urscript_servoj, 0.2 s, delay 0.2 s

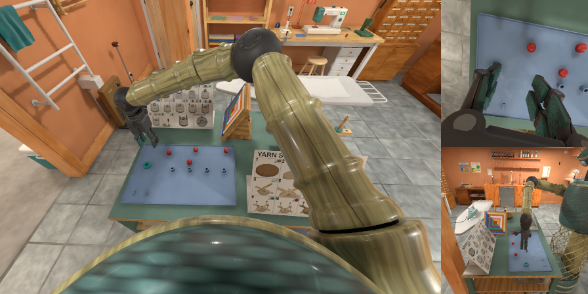R joints 107 -15 64 78 115 66 -92, 632 374 977, 0 -1 -100, -8 -100 1, 54. Torso joints 720. Base. Head 3 50. Camera 127 4 1564, 64 4 -77, 6 -100 0
servoj([1.8702, -0.2581, 1.1088, 1.3624, 2.0037, 1.1478, -1.6047])
rq_move(131)
set_torso([0.720])
set_base([0.000, 0.000, 0.0000])
set_head([0.0572, 0.8749])

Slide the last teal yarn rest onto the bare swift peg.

servoj([1.7334, -0.3596, 1.1007, 1.2544, 1.8999, 1.1355, -1.5894])
set_torso([0.721])
set_base([0.000, 0.000, -0.0003])
